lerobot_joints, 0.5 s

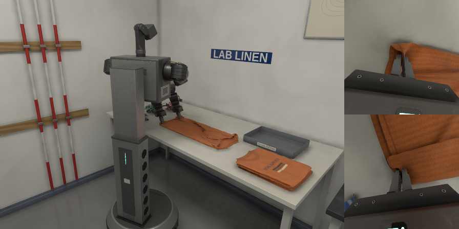R joints 76 -17 -122 86 -74 -21 41, 397 28 18, 20 -15 -97, -40 -92 5, 6. L joints 73 -6 -110 59 -50 -16 -49, 581 -51 18, 26 -17 -95, -41 -91 5, 6. Torso joints 824. Base. Camera -1283 -848 736, 86 40 -32, 43 -90 1
{"right_j1.pos": 75.7, "right_j2.pos": -17.2, "right_j3.pos": -121.6, "right_j4.pos": 86.1, "right_j5.pos": -73.7, "right_j6.pos": -20.9, "right_j7.pos": 40.6, "right_grip.pos": 5, "left_j1.pos": 72.7, "left_j2.pos": -5.9, "left_j3.pos": -110.3, "left_j4.pos": 59.4, "left_j5.pos": -50.1, "left_j6.pos": -15.6, "left_j7.pos": -49.5, "left_grip.pos": 6, "t1.pos": 824.5, "forward.pos": 0.0, "left.pos": 0.0, "turn_left.pos": 0.0}

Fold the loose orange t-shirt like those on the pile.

{"right_j1.pos": 76.0, "right_j2.pos": -16.5, "right_j3.pos": -121.4, "right_j4.pos": 87.3, "right_j5.pos": -73.9, "right_j6.pos": -21.1, "right_j7.pos": 41.1, "right_grip.pos": 6, "left_j1.pos": 72.9, "left_j2.pos": -6.2, "left_j3.pos": -110.0, "left_j4.pos": 59.5, "left_j5.pos": -50.6, "left_j6.pos": -15.8, "left_j7.pos": -49.0, "left_grip.pos": 7, "t1.pos": 824.2, "forward.pos": 0.0, "left.pos": 0.0, "turn_left.pos": 0.0}
